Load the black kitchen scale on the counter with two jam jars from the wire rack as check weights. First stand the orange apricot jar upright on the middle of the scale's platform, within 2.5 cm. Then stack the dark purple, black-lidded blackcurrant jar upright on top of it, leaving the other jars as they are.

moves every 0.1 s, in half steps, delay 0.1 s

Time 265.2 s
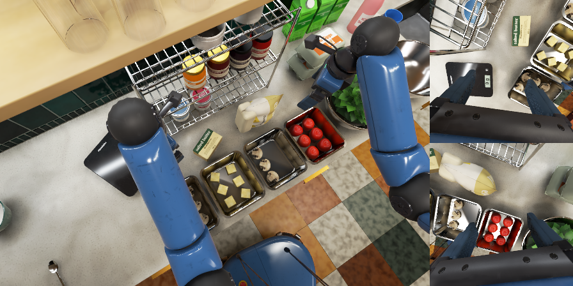C571 R574643334490599511550495586094e606614257 L473641293500599515573511432094e503613216

hold
R502496496502500500500 L502500502502500498500
R506490492506500502500 L506502504506502498500
R516482482512502504500 L516506510514502494500
R527470473518504506500 L526510517522504491500
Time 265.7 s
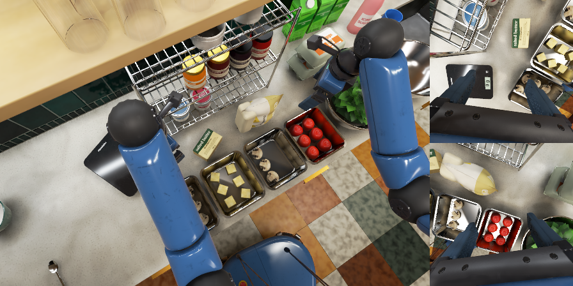C571 R575641332488598516551492586094e607617254 L475642295502598521573513432094e503615215

R533460463524504509500 L531510521528504487500
R539452457528504509500 L535508525532504485500
R541448455532506509500 L539504525534504483500
R543448453532506511500 L539502525534504483500
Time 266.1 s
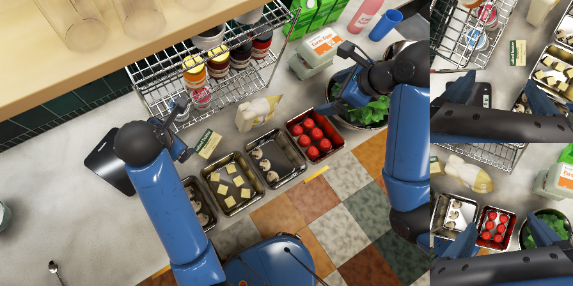C571 R583631323483591537555478581094e613628243 L482643300513590542572521434094e505621208

R543448453532506511500 L537500527534504483500
R543446455532506511500 L535498527534502483500
R539450459530504509500 L533498525534500485500
R533456463526504507500 L531494523534500485481
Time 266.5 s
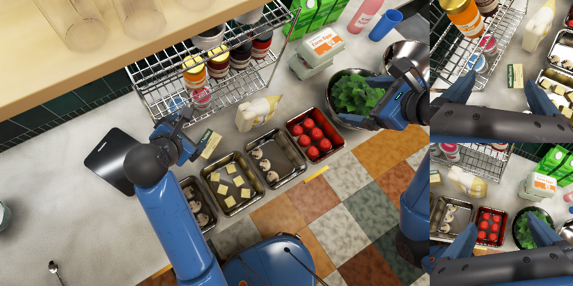C571 R593619313477578558560464571094e620635231 L490643306524573564574528439094e508627201

R527466473518504506500 L527492525534500483500
R516478482512502504500 L523490525536496483500
R508490492506500502500 L521488525536494485500
L521486525534494485500
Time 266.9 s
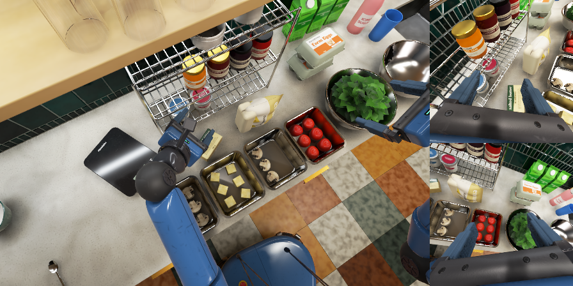C571 R597614309476571566563460566094e622638225 L496641311529551581579535450075e511632194

L519486527534492485500
R500500500 L517486526534490485500
L517486524532488485500
L515484524530486485500
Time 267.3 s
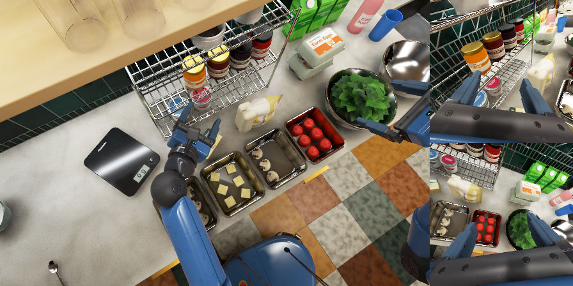C571 R597614309476571566563460566094e622638226 L499638317527525593586536465075e515635190

L511486524530482483500
L509484524528478483500
L505486524524476485500
R500500500 L503488524522474485500
